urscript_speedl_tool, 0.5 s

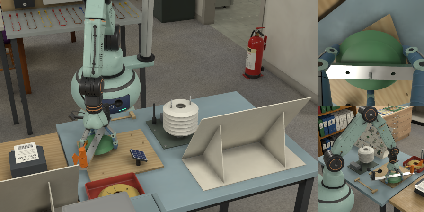R -241 950 1385, 0 100 -1, 62 1 78, 128, tips 0 -73 148, 62 36 147, -61 35 147. Base. Camera 979, 0 49 87, 100 0 0

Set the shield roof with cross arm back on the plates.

speedl(in_tool([-0.035, 0.052, -0.113, -0.01, 0.00, 0.18]), a=5)
rq_move(52)
set_thumb([0.000, 0.000, 0.000])
set_index([0.000, 0.000, 0.000])
set_middle([0.000, 0.000, 0.000])
set_base([0.000, 0.000, 0.000])
